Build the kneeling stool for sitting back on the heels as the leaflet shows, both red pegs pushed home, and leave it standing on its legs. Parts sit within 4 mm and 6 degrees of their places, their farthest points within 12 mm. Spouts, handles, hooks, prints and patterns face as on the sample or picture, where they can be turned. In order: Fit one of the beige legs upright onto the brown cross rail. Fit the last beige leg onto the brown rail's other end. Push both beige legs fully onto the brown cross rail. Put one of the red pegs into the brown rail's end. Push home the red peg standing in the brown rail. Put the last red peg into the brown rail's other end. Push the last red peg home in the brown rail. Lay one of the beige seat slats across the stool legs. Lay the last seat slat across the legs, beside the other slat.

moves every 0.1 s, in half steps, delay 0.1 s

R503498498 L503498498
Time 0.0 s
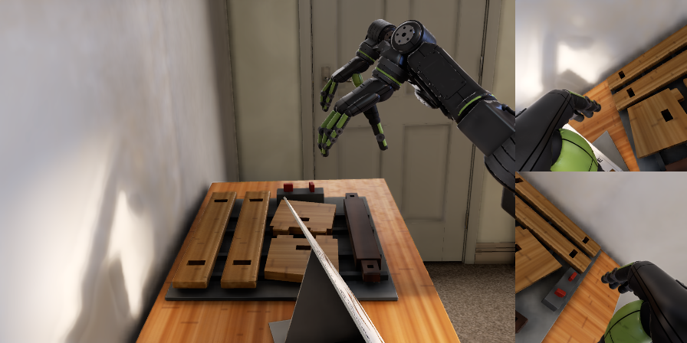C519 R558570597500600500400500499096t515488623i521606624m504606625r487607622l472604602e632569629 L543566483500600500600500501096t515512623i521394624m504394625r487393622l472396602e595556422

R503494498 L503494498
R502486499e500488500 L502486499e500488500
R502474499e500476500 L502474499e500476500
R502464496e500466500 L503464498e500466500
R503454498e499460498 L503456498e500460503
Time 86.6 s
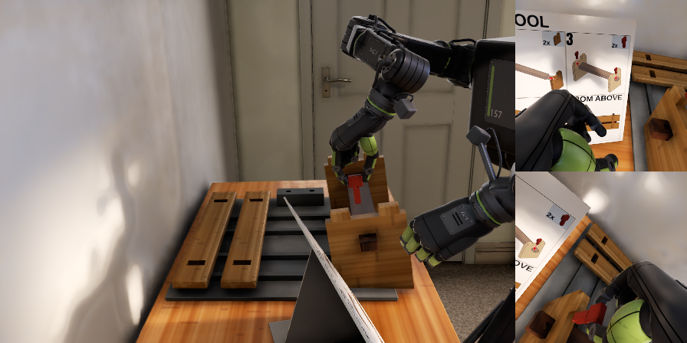C519 R542580469513598517401511512011t515530624i516566625m507545563r490542556l478542551e559523534 L562596437491573568595486528012t515474624i515437625m506457574r490460566l479461560e659553380

R512568513 Lt500496500i501505500
R509550516 Lt500496500i501505500
R507526510 Lt500496500i500504500
Lt500496500
R501498502 Lt500496500
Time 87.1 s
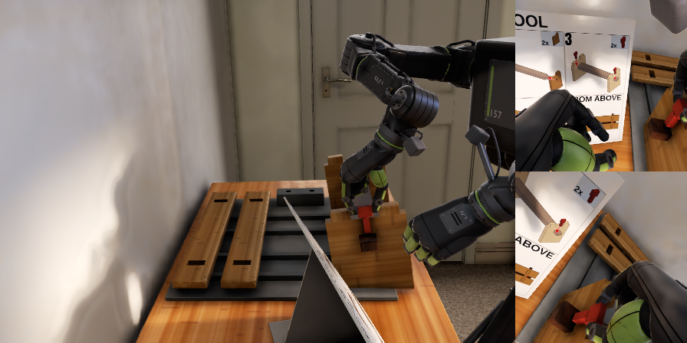C519 R545594471514598517401511513011t515530624i516566625m507545563r490542556l478542551e557529535 L562596437491573568595486528002t515467624i516444626m506457574r490460566l479461560e659553380

Lt500495500
Lt500497499i501504499
Lt501490497i502512496m500500498r500499498l500500498
R499496506 L501498504t500496499i501504499m500500499r500499500l500500499
R500496507 L502496506t500491497i501507497m500500498r500499498l500500498
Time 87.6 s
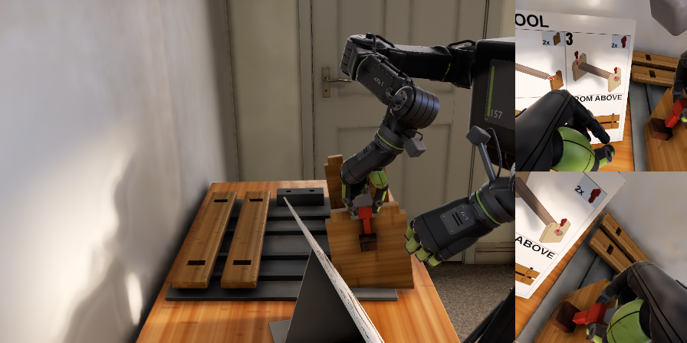C519 R545594471514598517401512513011t515530624i516566625m507545563r490542556l478542551e557529535 L561596437491573568595485528000t516461623i517449624m506457573r490460565l479461559e659553380

L502496506t500499500i500499500m500500497r500500497l501500497
Lt500502501i499495501m500500501r500501501l500500501
Lt500502501r500500502
Lr500500502
R501500502501500502500 Lm500500501r500500501
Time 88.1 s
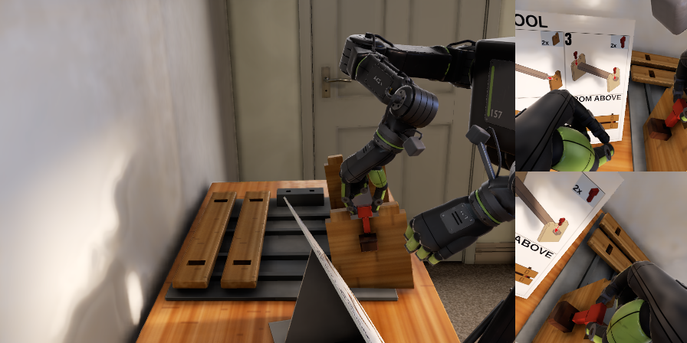C519 R545594471514598517401512513011t515530624i516566625m507545563r490542556l478542551e557529536 L562596438491573568595486528000t515462624i516445625m506457574r490460565l479461559e659553380

R502506499506500501500
R502512499e504516485
R504514502e499518496
R505516504
R504516505497500500500
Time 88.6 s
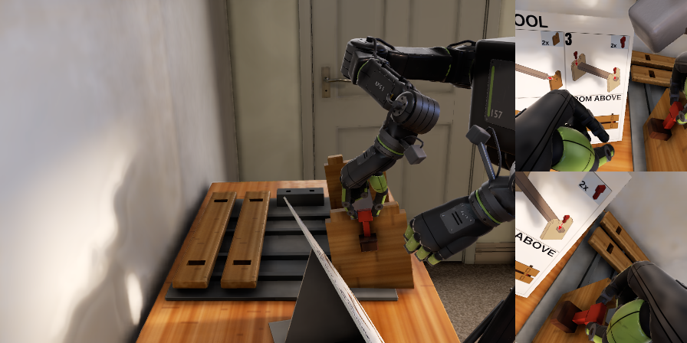C519 R545597471513597519401511513011t515530624i516566625m507545563r490542556l478542551e557531534 L562596437491573568595485528000t515462624i516444625m506457574r491460566l479461559e659553380

R504518505
R504518505
hold
R505512504500498500500
hold
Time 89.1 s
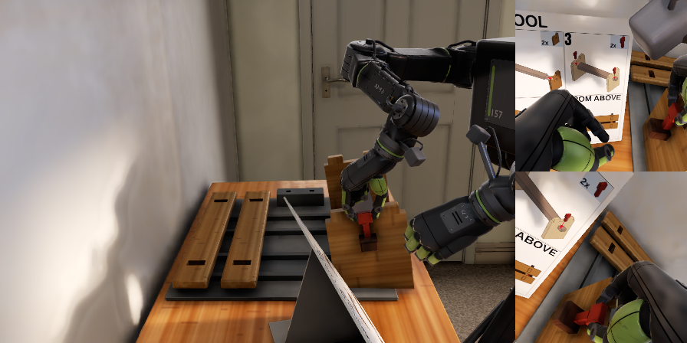C519 R545598471513598518401511513011t514530624i515566625m507545563r490542556l478542551e557532534 L562596438491573568595486528000t515462624i516444625m506457574r491460566l479461559e659553380

hold
R504510505t503519494i503480494
R502506503t499500500i500499500
R502504503t500498500i500502500
R502502503500500500500t500496500i500504500
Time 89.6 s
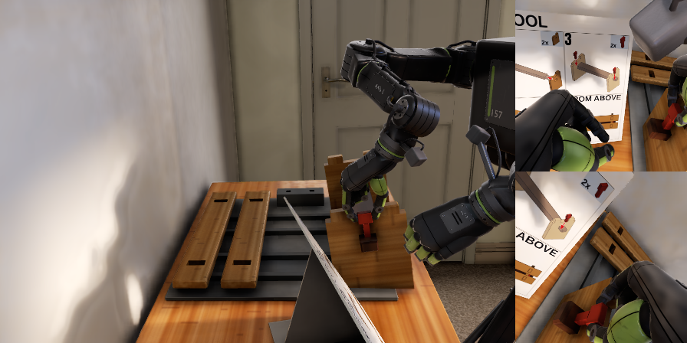C519 R545598471513598518401511512014t513528624i515568625m507545563r490542556l478542551e557532534 L562596438491573568595485528000t515462624i516444625m506457574r491460566l479461559e659553380

R501496502t501489500i500510500m500499503r500499502l500499501
R500486503t501474500i500523500m500499506r500498506l501497503
R496466501t501476500i500521500r500500505l500499504
R487450502t501484500m499500506r500499503l500499503
R463448521497500502500t501495500i500504500m499500506r500500502l500499506
